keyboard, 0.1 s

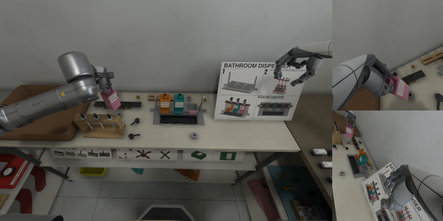R 423 325 410, 0 100 -1, -55 0 83, 36, tips 14 24 134, 26 77 136, 7 77 135, -11 43 71. L -266 447 488, -1 100 7, 16 7 -99, 13, tips 16 -35 134, 27 -63 135, 6 -67 135, -11 -47 60. Base. Head 1 51. Camera 652, 0 78 63, 100 0 0

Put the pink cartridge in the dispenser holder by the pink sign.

L> d22 r11 w2 i1 e4 x13
